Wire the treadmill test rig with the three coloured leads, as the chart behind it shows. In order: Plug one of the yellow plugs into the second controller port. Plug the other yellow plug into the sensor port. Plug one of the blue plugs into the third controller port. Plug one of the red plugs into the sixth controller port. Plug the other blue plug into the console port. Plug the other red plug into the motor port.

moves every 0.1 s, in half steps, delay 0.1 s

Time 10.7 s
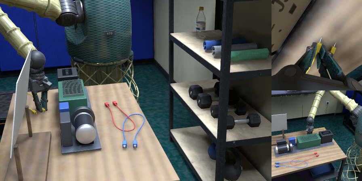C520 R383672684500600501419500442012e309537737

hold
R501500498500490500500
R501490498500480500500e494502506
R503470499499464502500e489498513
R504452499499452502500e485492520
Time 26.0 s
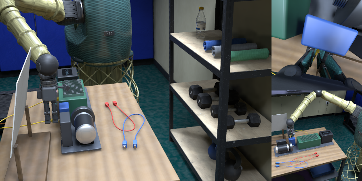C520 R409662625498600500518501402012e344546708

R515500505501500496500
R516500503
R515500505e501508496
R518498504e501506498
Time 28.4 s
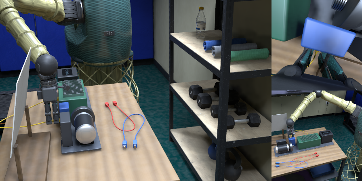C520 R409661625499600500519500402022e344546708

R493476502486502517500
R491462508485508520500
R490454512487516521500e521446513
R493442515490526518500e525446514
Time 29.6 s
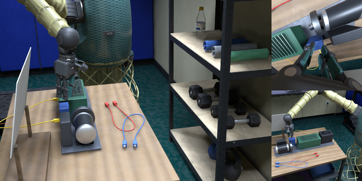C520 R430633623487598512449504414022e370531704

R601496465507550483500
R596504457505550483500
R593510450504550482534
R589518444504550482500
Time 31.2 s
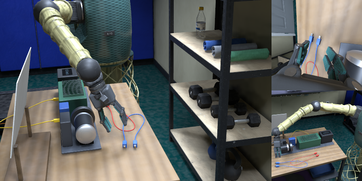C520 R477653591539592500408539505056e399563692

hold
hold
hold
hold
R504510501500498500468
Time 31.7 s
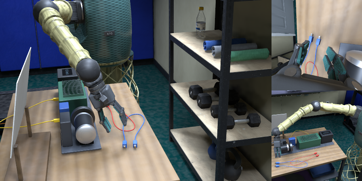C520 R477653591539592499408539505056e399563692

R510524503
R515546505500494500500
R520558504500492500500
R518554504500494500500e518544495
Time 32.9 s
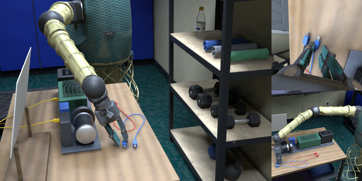C520 R481669592540592501408540499024e403575690

R513504500
R515504500
R512504502
R512504502
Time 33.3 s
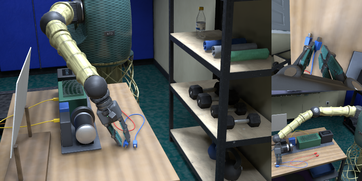C520 R483670592540592501408540499024e406576690

R512504502
hold
R504500501
hold
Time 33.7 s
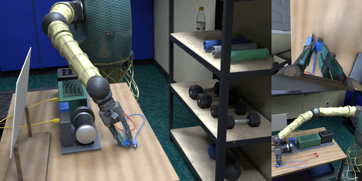C520 R485670592539592502408539500024e407577690

R502498501500500500494
hold
hold
R500500500
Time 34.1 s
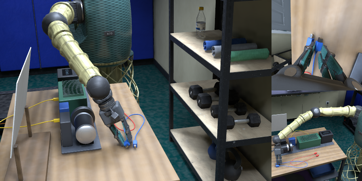C520 R485670592539592502408539500021e407577690

R500500500500500500495
hold
hold
R502500501500500506500
R502500501500500515500
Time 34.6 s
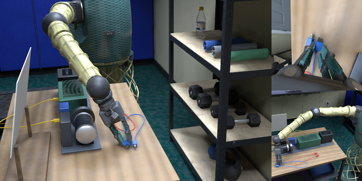C520 R485670592539592502408539500021e408577690

R504498501500500525500
R504498501500500534500
R504496499499500537500
R504496501499500537500
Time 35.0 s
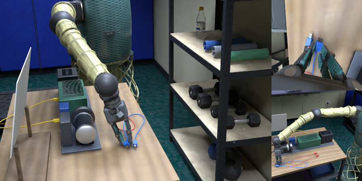C520 R485670592520598502402520499020e422576692

R504500501500502532500
R504504501499500523500
R504508501500500513500
R500510500
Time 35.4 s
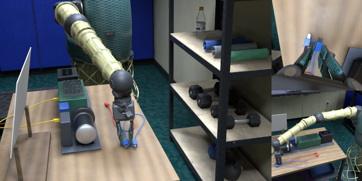C520 R486670592501600501400501500020e434581695

R500514500500500500500
R500520500
hold
R497514501
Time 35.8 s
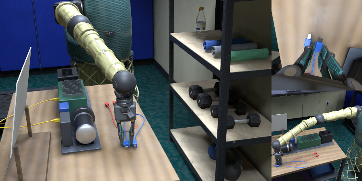C520 R486672592500600501400500500019e434583695

R497508501500500500494
hold
R497508501502500501500
hold
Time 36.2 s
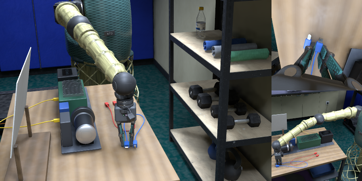C520 R486672592500600501400500500018e434583695

hold
hold
R497502503502498501500
R496494505502494501500
R494474513500488500500
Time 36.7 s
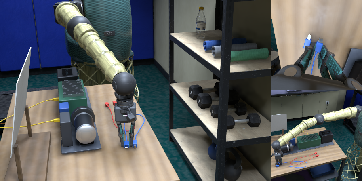C520 R486672592500600501400500498018e433581695

R491450520500482500500
R485430535500476500500e442398498
R475426551500472500500
R469426566501472498500
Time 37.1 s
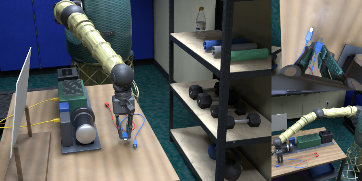C520 R483661598499600500401499483018e421559694

R463432576503472499500
R461438584502472501500
R460444588504472501500
R457448589504472501500e421418530
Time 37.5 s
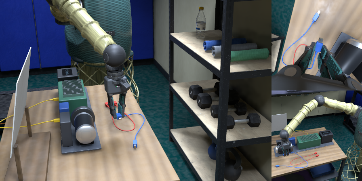C520 R475648615500600500407500463018e405534700

R456448587502472501500
R456448587502472501500
R458446587502472501500
R456450587502472501500e422444540
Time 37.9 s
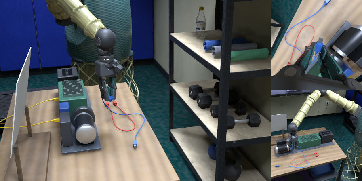C520 R465636634500600500417500444018e388517709

R450456585502472501500e418454539
R437472579504474501500e416464539
R427484571504474501500e413476537
R420496567502472501500
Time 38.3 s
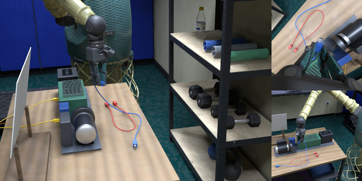C520 R453629652500600500430500428018e370509718

R412502565502472501500
R408506565502472501500e401498540
R408506565502472501500e398504543
R409506561502472501500e401508546
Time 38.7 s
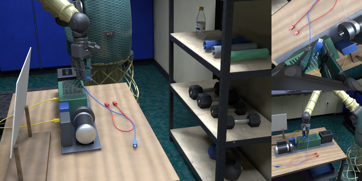C520 R434629666501600500447500415018e348508727

R408508557501472503500e405514548
R405512541501472503500e406524546
R400518525501472503500e407534542
R396526505502474501500e410544539
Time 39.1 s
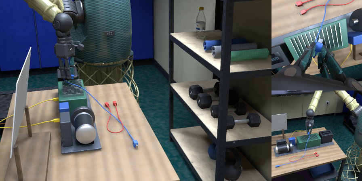C520 R414631677501600500466500406018e327513738

R394530491501474503500e418550535
R397534486501472503500e425554531
R406540485499472502500e440552525
R428560481499472502500e460550506
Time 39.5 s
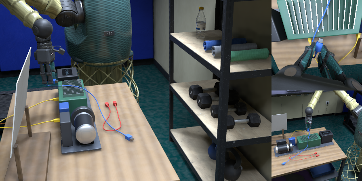C520 R392638676501600501486501401018e310524745

R454576481499472502500e484546484
R485580481499472502500e506536468
R509572486499474502500e519528460
R524552491497478501500e527516460
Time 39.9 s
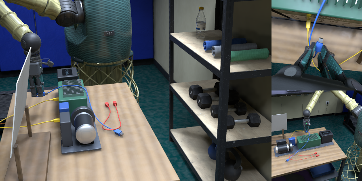C520 R385653672500600501508501400018e310533739

R529532495498482499490
R521514498500488500500
R511506499
hold
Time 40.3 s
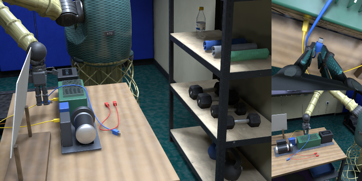C520 R389660671500600501519501402018e314533734

hold
hold
hold
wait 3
R506500506
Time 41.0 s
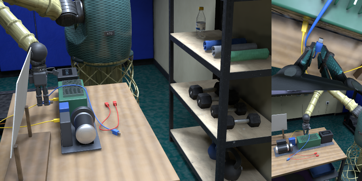C520 R389660671500600501519501402018e314533734

R515504511
R524506516499498497500
R530506518
R527504515
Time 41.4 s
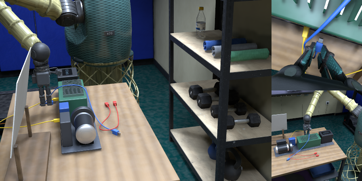C520 R394661674501600501520500402018e316532733

R520502509
R515500505e506502494
R513500504e506502494
R510500503e506500495
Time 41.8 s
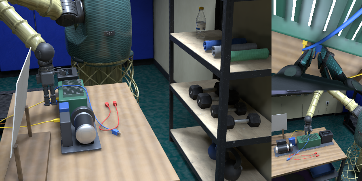C520 R397661675501600501520500402018e319532731

R508498502e503500499
Re503502499
hold
hold
R510500501
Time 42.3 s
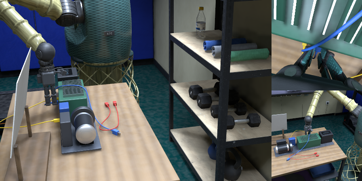C520 R398661675501600501520500402018e319532731

R514500502
R516500503
R518500504
R516500503
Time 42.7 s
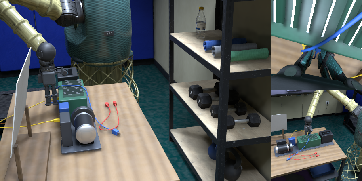C520 R399661675501600501520500402018e321531730

R513500504
R513500504
hold
R511500504
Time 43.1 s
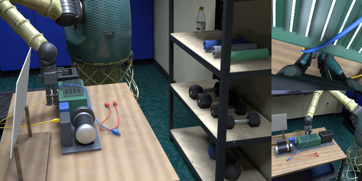C520 R399661675500600500520500402018e321530730

R506500502
R502500501
R500500500
hold
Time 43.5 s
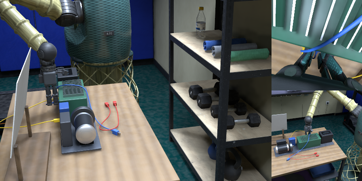C520 R399661675500600501520501402018e321531730

hold
R502500501500500500510
hold
hold
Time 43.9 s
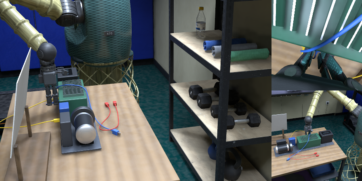C520 R399662675501600501520501402027e321531730

hold
hold
R500498500
hold
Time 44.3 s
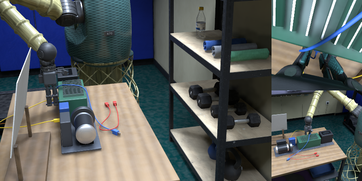C520 R399661675501600501520501402028e320531730

hold
hold
R500494500
R498486499
R492464498500496500500e479498519
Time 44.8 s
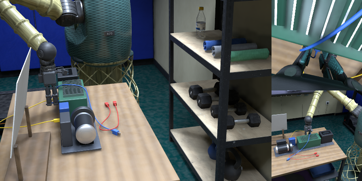C520 R399660675501600501520500402028e320530731

R489442494500488500500e472494529
R490422491500476500500e475486534
R499408489500464500500e479482533
R515402492501458503500e490478524
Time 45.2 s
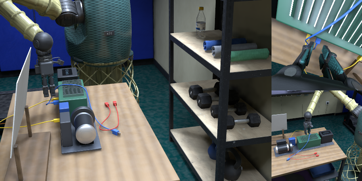C520 R397644673501600500536500407028e314528738

R534406498501456503500e505474512
R558430508499454502500e527472494
R579456515499454502500e545472478
R597478518500454500500e562474463
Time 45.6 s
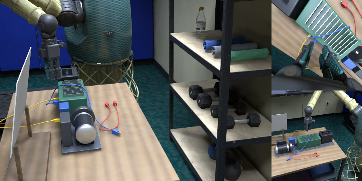C520 R408629674500600500566500424028e319522737

R607488521500454500500e568478457
R610492524500454500500e573482454
R610498524500454500500e575486455
R608508524501454498500e578492453
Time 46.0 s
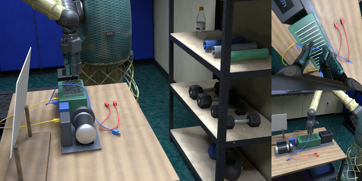C520 R431627679499600500587501451028e335517728

R605520525501454498528e578500453
R603530524499454497500e580508452
R602538524499454497500e583514451
R598544523499454497500e583520451
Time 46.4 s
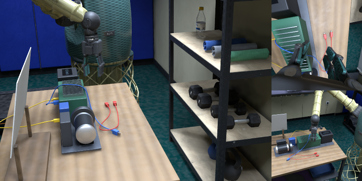C520 R453633684499600499599501484056e353518717

R590552522498454499500e580526454
R574568519501454498500
R556582516501454498500
R537580510499460497500
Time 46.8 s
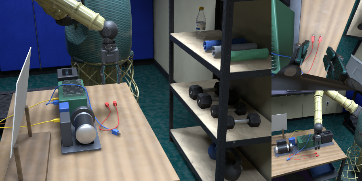C520 R469647688499600499598501519056e370525707

R523568507499470497500e530544472
R513542504499482497500
R506520502
R502506501500498500500
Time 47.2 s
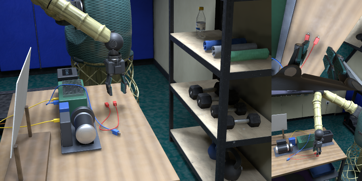C520 R473657689500600499594500534056e374531703

hold
hold
hold
hold
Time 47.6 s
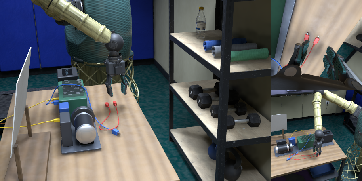C520 R473657689500600499594500534056e375531703

hold
hold
R497508501500506500473
R493520502500514500500
R491536503500522500500
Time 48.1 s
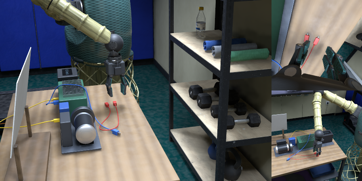C520 R472659689500600499596500529032e375532703

R489546503498526499500
R493550502498520499500e510524488
R496548501e511528487
R500538500
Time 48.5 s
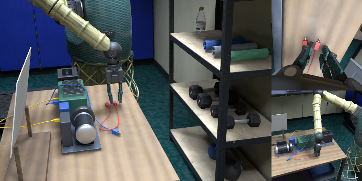C520 R470670690500600498599500516029e378536701

R502526501500500500500
R501514503
hold
R499508502500500500490
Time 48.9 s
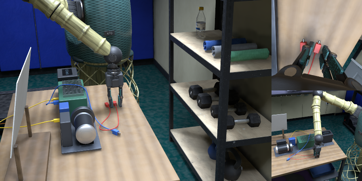C520 R471672690500600499599500516029e379537700

R499508502500500500490
R499508502500500500490
R500508500498500499492
R500508500498500499500
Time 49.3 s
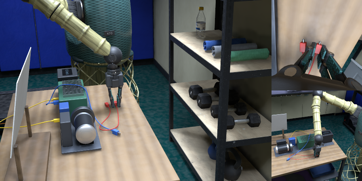C520 R471672690500600499599500516015e379538700

hold
hold
R500508500498500499507
hold
hold
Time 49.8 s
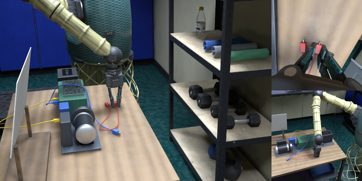C520 R471672690500600499599500516015e379537700

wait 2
R499502497500502500500
R497494495500506500500
R495474490498514499500
R493450483498520499500e479474514
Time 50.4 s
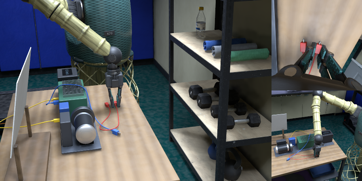C520 R470672689500600499599500512015e378536701

R487432469500526500500e469472518
R481424454502528501500e462470521
R480418445502528501500e463466524
R479414441499530502500e467468523
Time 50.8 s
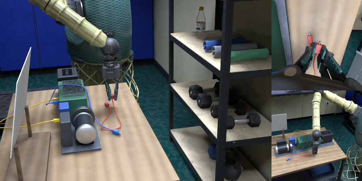C520 R467657681500600499600500493015e370529705

R476414442499530502500
R474418443502530501500
R464426442500530500500
R450442446499528502500e462486520
